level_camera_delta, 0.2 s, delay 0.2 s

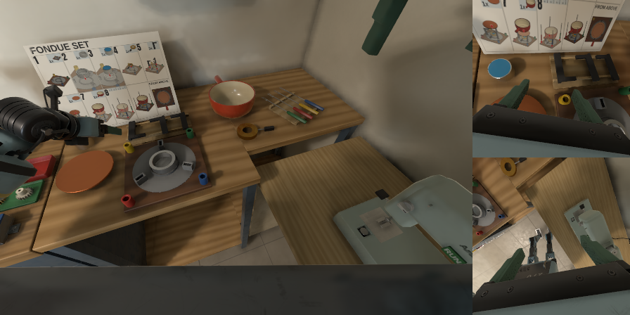R 210 73 223, 0 100 0, 100 0 1, 110. L -415 391 422, -2 75 66, 100 0 3, 84. Base. Camera 494, 0 77 63, 100 0 0

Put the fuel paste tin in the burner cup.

R500500500 L407505511500474500500
